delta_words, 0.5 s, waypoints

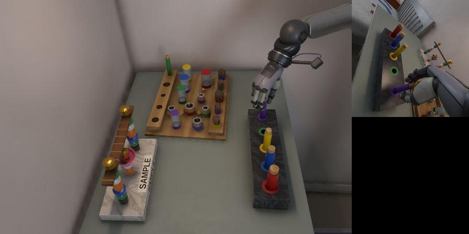R 194 589 655, -2 100 -1, -79 -2 -62, 24, tips 12 21 105, 20 57 105, 5 57 105, -8 33 53. Base. Camera 687, -7 68 73, 99 10 0

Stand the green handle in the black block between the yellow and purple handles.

R left 20 up 40 away 20 cw 7 open 4t500498500i500502500m500502500r500500503 B500500500
